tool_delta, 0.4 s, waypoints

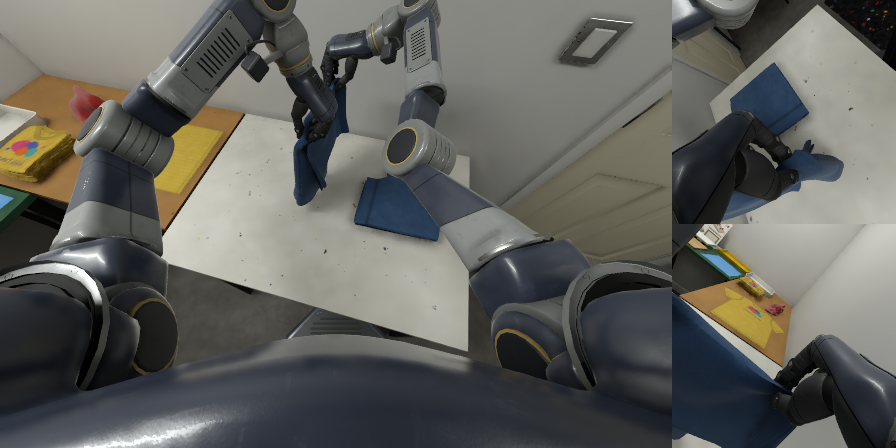R -12 360 591, -33 94 9, -91 -34 24, 3, tips 16 33 124, 21 51 126, 5 51 126, -13 48 122, -28 49 110. L -64 360 400, -33 94 9, -91 -34 24, 2, tips 16 -33 125, 21 -50 126, 8 -49 126, -13 -47 122, -28 -49 109. Base. Head 0 63. Camera 1474, 0 89 45, 100 0 0

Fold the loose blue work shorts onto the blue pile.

R500493521500500500497t503534485i497479490m500489494r500500500l500500500 L500493520500500500498t503465485i498520491m497511494r500501500l500499500 B500500500
